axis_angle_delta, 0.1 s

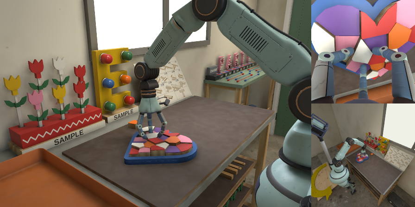R 512 28 66, -14 8 -99, -71 68 16, 49, tips 0 -33 147, 28 16 146, -28 17 146. Base. Camera -70 700 481, 61 -73 -31, -77 -64 -2

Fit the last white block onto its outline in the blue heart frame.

position: -0.4 -0.1 0.0; rotation: -0.08 0.58 -0.81 0.1; gripper: 5.0; thumb: 0.0 0.0 0.0; index: 0.0 0.0 0.0; middle: 0.0 0.0 0.0
